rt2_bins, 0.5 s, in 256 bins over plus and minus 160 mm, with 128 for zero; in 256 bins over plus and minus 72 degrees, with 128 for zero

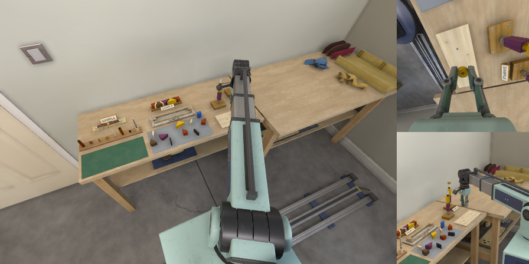R 640 -332 121, 0 0 -100, 97 -24 0, 22. Camera 24 141 838, 56 -23 -80, -39 -92 0

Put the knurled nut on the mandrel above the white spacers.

0 146 131 155 128 128 164 221
